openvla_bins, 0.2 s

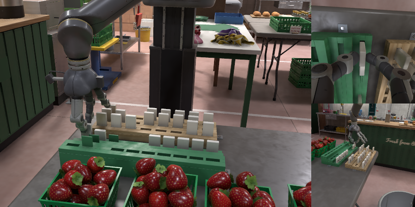R -210 57 926, -1 89 45, 17 -44 88, 10, tips 0 -19 176, 30 120 161, 0 14 178, -30 116 164. Base. Camera 500, 2 -92 -38

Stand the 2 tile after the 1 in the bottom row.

128 132 130 128 128 128 11 128 128 128 128 128 128 128 128 128 128 128 128 128 128 128
